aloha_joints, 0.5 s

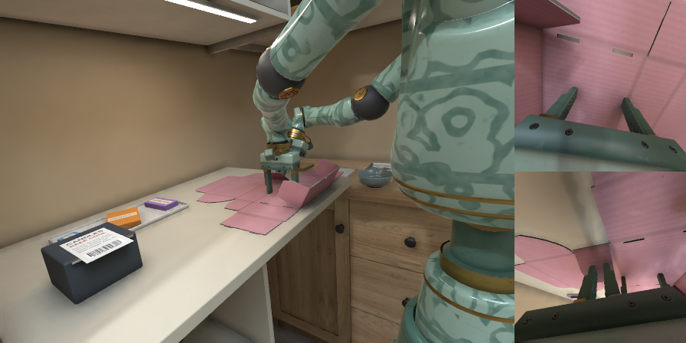R joints 45 -15 40 59 142 110 30, 562 -166 902, 17 52 -84, -98 4 -18, 13. L joints 67 -12 -99 39 100 -81 -5, 478 -53 875, 0 0 -100, 99 10 0, 80. Torso joints 447. Base. Camera 2 574 1145, 65 -72 -25, -75 -65 -10
[1.174, -0.210, -1.735, 0.675, 1.739, -1.419, -0.094, 0.72, 0.778, -0.268, 0.704, 1.022, 2.475, 1.919, 0.517, 0.12, 0.447, 0.000, 0.000, 0.000]

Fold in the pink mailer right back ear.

[1.151, -0.232, -1.736, 0.617, 1.729, -1.393, -0.142, 0.73, 0.807, -0.275, 0.705, 0.914, 2.448, 1.819, 0.587, 0.12, 0.446, 0.000, 0.000, 0.000]
